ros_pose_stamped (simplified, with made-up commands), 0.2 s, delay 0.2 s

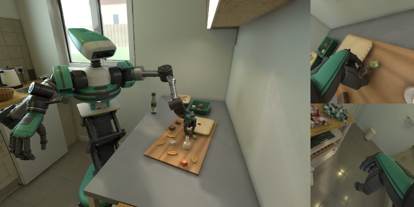R 520 -349 177, 0 -1 -100, 78 -63 0, 40, tips 15 19 124, 21 74 125, 4 74 126, -12 75 122, -27 77 109. L 568 367 44, -1 0 -100, 0 -100 0, 18, tips 15 -24 125, 15 -70 125, 6 -44 74, -10 -40 66, -22 -39 60. Base. Camera 1139 -245 540, -78 51 -36, 55 84 0
right_pose: {position: {x: 0.5204, y: -0.3489, z: 0.1768}, orientation: {x: 0.903, y: 0.430, z: -0.001, w: 0.003}}
right_gripper: {position: 0.0396}
right_thumb: {thumb_x: 0.0152, thumb_y: 0.0195, thumb_z: 0.1242}
right_index: {index_x: 0.0210, index_y: 0.0739, index_z: 0.1252}
right_middle: {middle_x: 0.0042, middle_y: 0.0742, middle_z: 0.1257}
right_ring: {ring_x: -0.0124, ring_y: 0.0749, ring_z: 0.1215}
right_little: {little_x: -0.0273, little_y: 0.0773, little_z: 0.1093}
left_pose: {position: {x: 0.5676, y: 0.3672, z: 0.0439}, orientation: {x: 1.000, y: 0.002, z: -0.005, w: 0.002}}
left_gripper: {position: 0.0182}
left_thumb: {thumb_x: 0.0153, thumb_y: -0.0235, thumb_z: 0.1246}
left_index: {index_x: 0.0154, index_y: -0.0698, index_z: 0.1252}
left_middle: {middle_x: 0.0065, middle_y: -0.0436, middle_z: 0.0739}
left_ring: {ring_x: -0.0102, ring_y: -0.0399, ring_z: 0.0656}
left_little: {little_x: -0.0217, little_y: -0.0391, little_z: 0.0596}
base: {forward: 0.0000, left: 0.0000, turn_left: 0.000}

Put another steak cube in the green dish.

right_pose: {position: {x: 0.5203, y: -0.3490, z: 0.1769}, orientation: {x: 0.903, y: 0.430, z: -0.001, w: 0.003}}
right_gripper: {position: 0.0399}
right_thumb: {thumb_x: 0.0147, thumb_y: 0.0188, thumb_z: 0.1244}
right_index: {index_x: 0.0209, index_y: 0.0743, index_z: 0.1260}
right_middle: {middle_x: 0.0042, middle_y: 0.0741, middle_z: 0.1257}
right_ring: {ring_x: -0.0124, ring_y: 0.0752, ring_z: 0.1215}
right_little: {little_x: -0.0276, little_y: 0.0773, little_z: 0.1093}
left_pose: {position: {x: 0.5671, y: 0.3671, z: 0.0410}, orientation: {x: 1.000, y: 0.002, z: -0.005, w: 0.002}}
left_gripper: {position: 0.0122}
left_thumb: {thumb_x: 0.0154, thumb_y: -0.0294, thumb_z: 0.1233}
left_index: {index_x: 0.0154, index_y: -0.0641, index_z: 0.1242}
left_middle: {middle_x: 0.0065, middle_y: -0.0436, middle_z: 0.0728}
left_ring: {ring_x: -0.0102, ring_y: -0.0400, ring_z: 0.0645}
left_little: {little_x: -0.0206, little_y: -0.0391, little_z: 0.0587}
base: {forward: -0.0001, left: 0.0000, turn_left: -0.001}
